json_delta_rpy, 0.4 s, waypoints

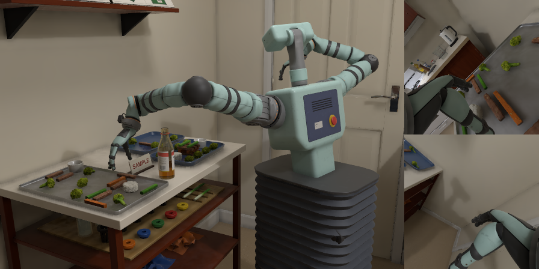R 354 -340 277, 0 0 -100, 100 0 0, 81, tips 13 -10 103, 18 89 104, 3 90 105. L 320 647 89, 0 0 -100, 37 -93 1, 81, tips 13 11 103, 20 -89 104, 5 -89 106. Base. Camera -819 1306 508, 72 -65 -25, -67 -74 -2

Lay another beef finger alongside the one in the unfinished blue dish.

{"right": {"position": {"x": 0.4, "y": -0.6, "z": -0.3}}, "left": {"position": {"x": -8.6, "y": 7.4, "z": -11.9}, "rotation": {"roll": 0.2, "pitch": 0.1, "yaw": 0.1}, "thumb": {"thumb_x": 0.0, "thumb_y": -0.4, "thumb_z": 0.7}, "index": {"index_x": -0.1, "index_y": 0.2, "index_z": 0.3}, "middle": {"middle_x": 0.0, "middle_y": -0.2, "middle_z": 0.0}}, "base": {"forward": 0.4, "left": -0.6, "turn_left": 0.0}}
